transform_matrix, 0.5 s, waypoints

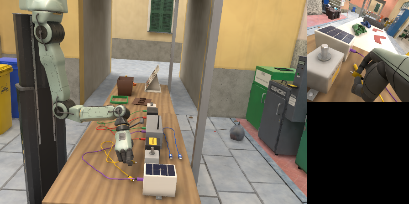R 573 190 47, 20 15 -97, 72 -70 4, 2, tips 22 40 128, 25 67 130, 8 55 75, -13 52 67. Base. Camera 1423 -450 697, -71 64 -29, 65 76 7
matrix: 0.669 0.716 0.201 0.573 0.700 -0.697 0.155 0.190 0.251 0.037 -0.967 0.047; gripper: 0.002; thumb: 0.022 0.040 0.128; index: 0.025 0.067 0.130; middle: 0.008 0.055 0.075; ring: -0.013 0.052 0.067
base: 0.000 0.000 0.000

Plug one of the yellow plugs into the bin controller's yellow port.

matrix: 0.637 0.747 0.190 0.468 0.699 -0.664 0.266 0.275 0.325 -0.037 -0.945 0.061; gripper: 0.000; thumb: 0.027 0.061 0.117; index: 0.029 0.048 0.117; middle: 0.008 0.054 0.076; ring: -0.014 0.052 0.067
